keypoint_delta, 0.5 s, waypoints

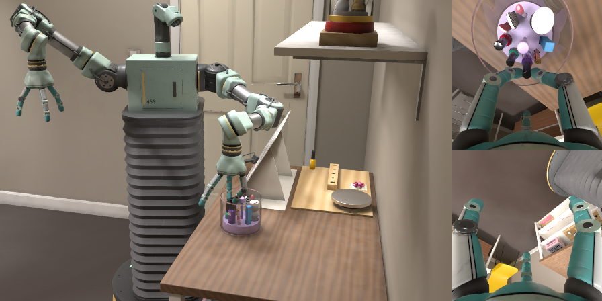R -631 401 1629, 0 100 0, 100 0 0, 142, tips 0 -82 147, 71 41 147, -71 41 147. L 18 613 1382, -2 100 0, 89 2 -45, 73, tips 0 16 147, 13 -8 147, -89 -51 135. Base. Camera 730, 0 31 95, 100 -1 0

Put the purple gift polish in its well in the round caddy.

R500500500500500500500500500 L500511500487499507514500494t500496498i496507497m500500500
